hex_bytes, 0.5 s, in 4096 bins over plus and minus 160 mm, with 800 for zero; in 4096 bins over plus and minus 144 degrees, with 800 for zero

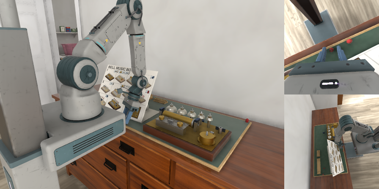R -93 429 871, -36 91 -20, -47 0 88, 36. Base. Camera 462, 0 31 95, 100 0 0

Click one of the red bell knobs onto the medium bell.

7EF80181B800800800FFF800800800
